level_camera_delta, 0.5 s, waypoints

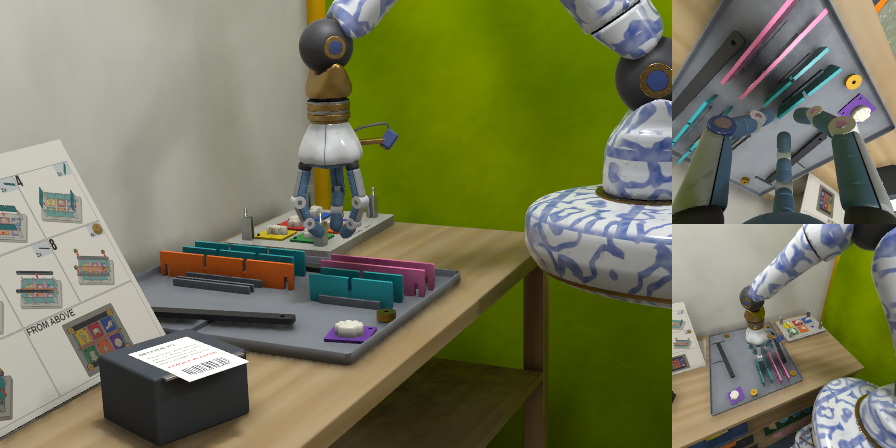R -18 374 1534, 0 100 0, -16 0 -99, 27, tips 0 -21 147, 18 11 147, -19 11 146. Base. Camera 1286, -1 24 97, 100 4 0

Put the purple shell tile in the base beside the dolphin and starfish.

R513509369500401500499t500500500i500500500m500501500 B500500500
